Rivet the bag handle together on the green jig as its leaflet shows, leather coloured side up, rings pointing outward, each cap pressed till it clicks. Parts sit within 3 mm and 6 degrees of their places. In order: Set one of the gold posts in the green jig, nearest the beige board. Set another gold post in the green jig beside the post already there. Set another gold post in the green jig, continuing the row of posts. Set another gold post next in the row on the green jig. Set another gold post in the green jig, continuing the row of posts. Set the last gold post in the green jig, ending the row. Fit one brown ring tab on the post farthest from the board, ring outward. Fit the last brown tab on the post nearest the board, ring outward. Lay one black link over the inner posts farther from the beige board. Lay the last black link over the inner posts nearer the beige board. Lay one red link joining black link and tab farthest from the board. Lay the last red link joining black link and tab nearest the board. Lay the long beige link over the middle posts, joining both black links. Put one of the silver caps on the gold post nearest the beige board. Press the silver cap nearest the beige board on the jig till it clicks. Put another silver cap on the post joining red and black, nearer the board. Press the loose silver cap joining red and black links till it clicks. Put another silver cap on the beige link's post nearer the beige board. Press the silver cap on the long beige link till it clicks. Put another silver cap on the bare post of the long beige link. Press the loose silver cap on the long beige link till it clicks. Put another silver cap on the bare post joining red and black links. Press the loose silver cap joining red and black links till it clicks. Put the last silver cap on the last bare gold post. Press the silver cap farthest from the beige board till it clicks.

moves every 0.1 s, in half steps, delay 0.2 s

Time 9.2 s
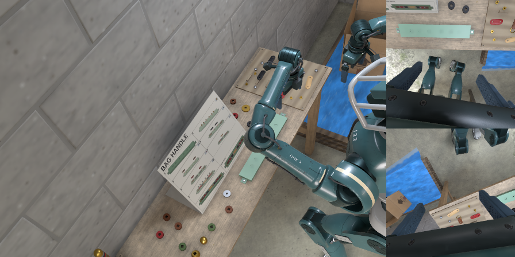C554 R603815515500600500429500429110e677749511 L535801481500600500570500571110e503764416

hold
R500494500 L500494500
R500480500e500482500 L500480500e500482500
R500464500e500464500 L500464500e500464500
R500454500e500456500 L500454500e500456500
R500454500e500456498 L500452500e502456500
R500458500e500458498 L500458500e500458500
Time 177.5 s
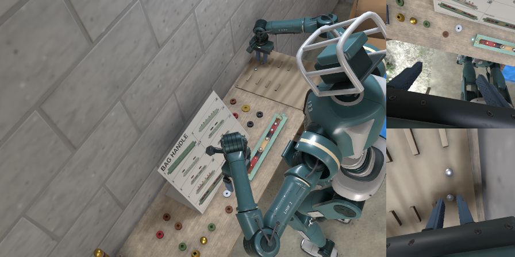C554 R521872599500600500416500554025e589802571 L482804404500600500554500584110e495781337

hold
hold
R500502500500500500475
hold
hold
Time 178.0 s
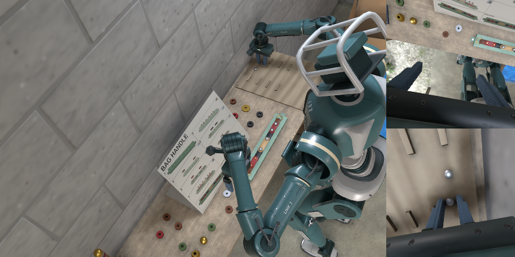C554 R521876599500600500416500554025e588804570 L482804404500600500554500584110e495781337

hold
hold
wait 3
R500490500
R500474500
R498456496
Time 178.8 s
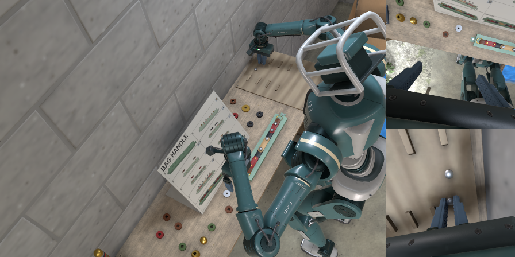C554 R521875599500600500416500554013e588803570 L482805404500600500554500584110e495781337

R498446484
R496460459
R492480435
R489494410
R488500398
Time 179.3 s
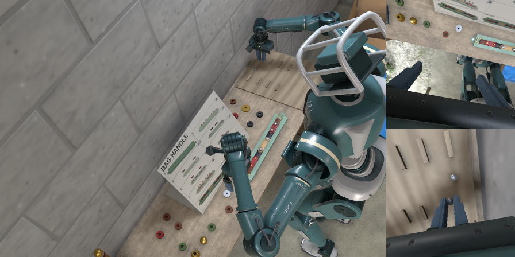C554 R519865591500600501416499554013e592800572 L482804404500600500554500584110e495781337

R486502394
R484500394
R484500394498500498500
R486500394
R486502394
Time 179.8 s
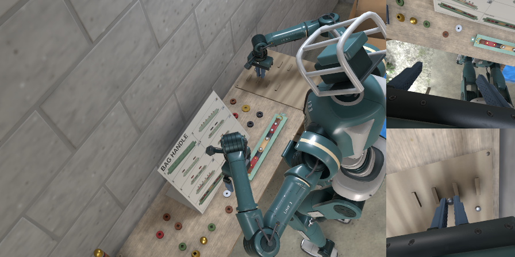C554 R515865562500600501416500554013e589802571 L482804404500600500554500584110e495781337

R486502394
R484500392e449508483
R484500394
R484500394
R486500394
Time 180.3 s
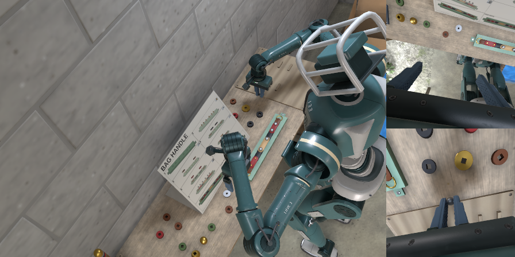C554 R511865535500600500416500554013e580805568 L482804404500600500554500584110e495781337

R484500392
R484500396
R486500394
R486500394
R484500394
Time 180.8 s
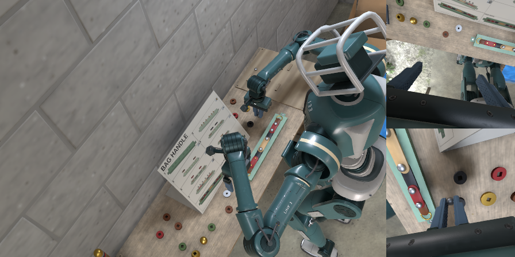C554 R506865503500600500416500554013e560810556 L482804404500600500554500584110e495781337

R484500396
R484500394
R484502394
R487504404
R490508419
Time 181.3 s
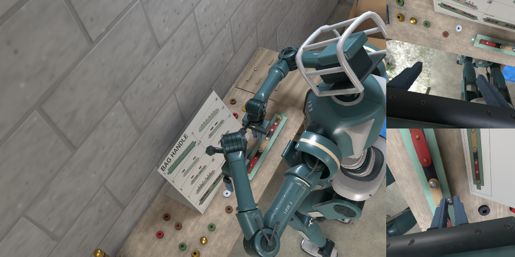C554 R502865474500600500416500554013e543813537 L482804404500600500554500584110e495781337

R493514449
R496518476
R497514494
hold
R500500500
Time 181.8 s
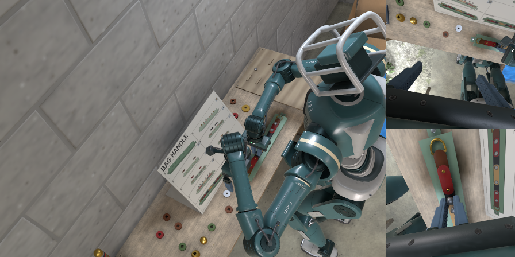C554 R500868462500600500416500554013e538815527 L482804404500600500554500584110e495781337

hold
R500500498
R495502491
R490506483500500498500
R489512485
R493514489
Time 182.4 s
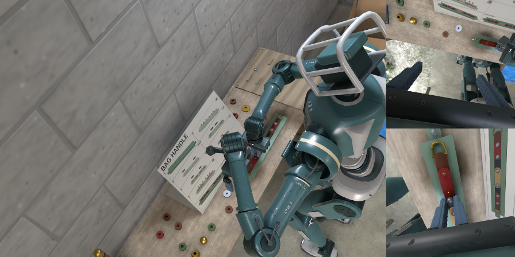C554 R499869460500600500416500554013e537815524 L482804404500600500554500584110e495781337

R496512496
R500510500
hold
hold
R500502500500500500500
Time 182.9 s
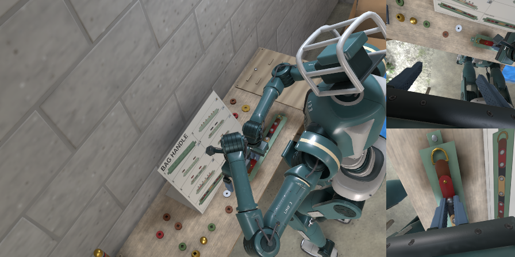C554 R498871458500600500416500554013e537816523 L482804404500600500554500584110e495781337

hold
hold
R500502500500500500510
R500502500500500500507
hold
hold
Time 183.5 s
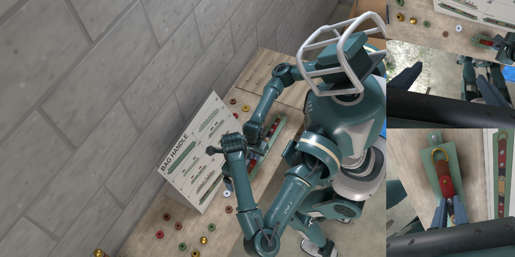C554 R498871458500600500416500554018e537816523 L482804404500600500554500584110e495781337

R500496502
R500490502
R500486500
R502484500
R500488500
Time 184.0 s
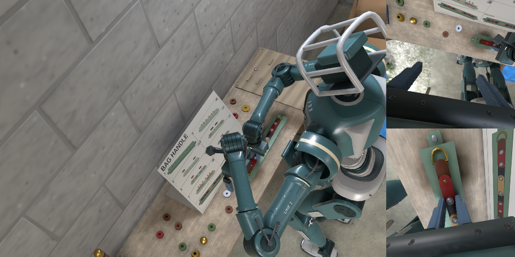C554 R498870459500600500416500554020e537815523 L482804404500600500554500584110e495781337

hold
hold
R500500500500500500480
hold
hold
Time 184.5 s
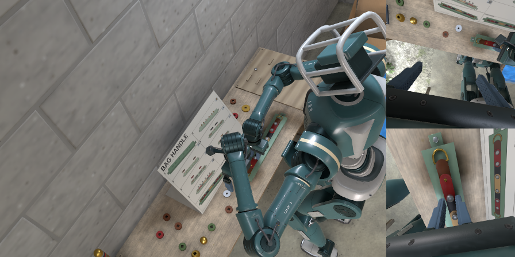C554 R498868459500600500416500554020e537815523 L482804404500600500554500584110e495781337

hold
hold
R500506500
R500512500
R500516500
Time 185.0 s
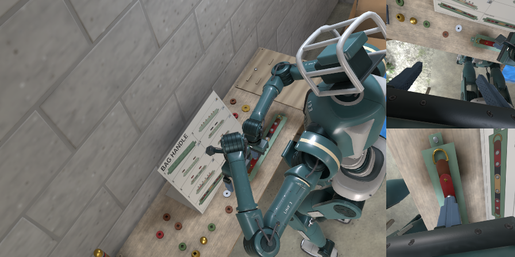C554 R498868459500600500416500554000e537815523 L482804404500600500554500584110e495781337

R500520500
R500526500
R500532500
R500532500
hold
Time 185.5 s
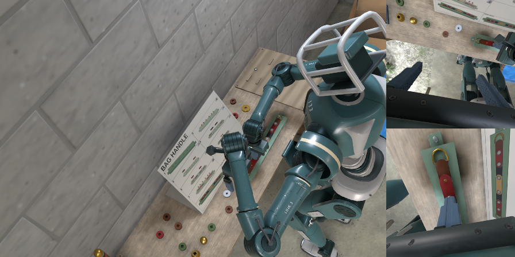C554 R498870458499600500416500554000e537815523 L482804404500600500554500584110e496781337

hold
R502516500
R502500500500500498525
R502488502e502502502
R501478508
R503476528
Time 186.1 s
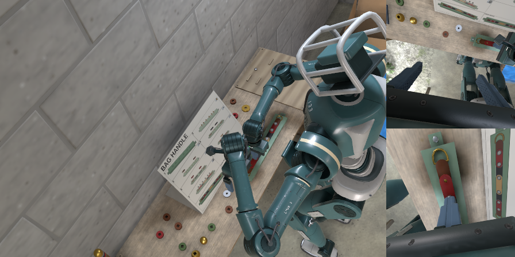C554 R498869458500600500416500554002e537815523 L482805404500600500554500584110e495781337

R505482555
R506490579
R509496597
R510500603
R510500603
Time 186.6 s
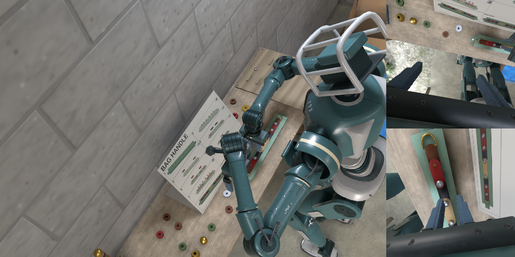C554 R499865472500600500416500554025e543813537 L482804404500600500554500584110e495781337

R510500605
R510500607
R510500605
R510500605
R510500605
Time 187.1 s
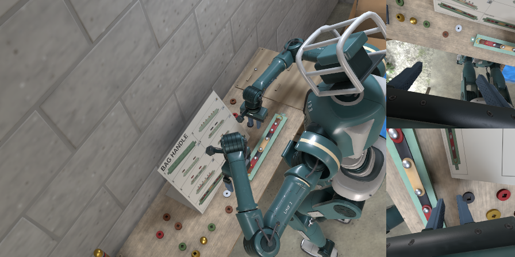C554 R502865499500600500416500554025e555810552 L482804404500600500554500584110e495781337

R510500605502500502500
R510500605
R510500607
R510500605
R510500605
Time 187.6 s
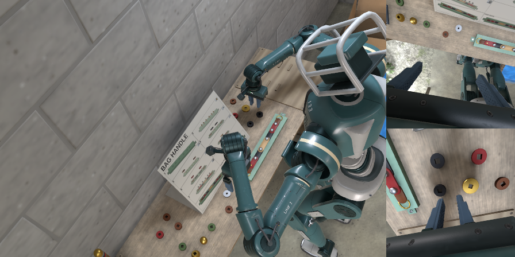C554 R505865528500600500416500554025e571806564 L482804404500600500554500584110e495781337

R508500605
R508500605
R510500605
R510500603
R510500605
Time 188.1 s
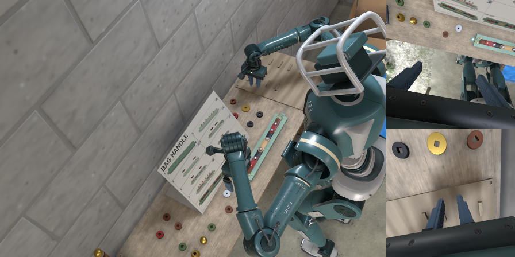C554 R508865557500600500416500554025e582802569 L482804404500600500554500584110e495781337

R510502603
R508506587
R505510571
R502516540
R500522516
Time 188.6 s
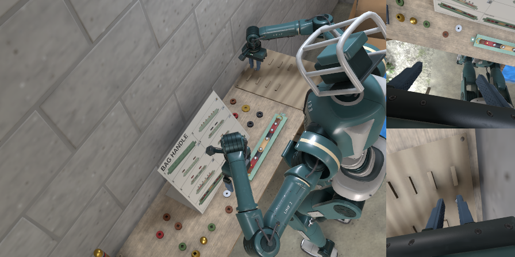C554 R511865584501600500416501554025e584800570 L482804404500600500554500584110e495781337

R500516504
R500506500
hold
hold
R500510500
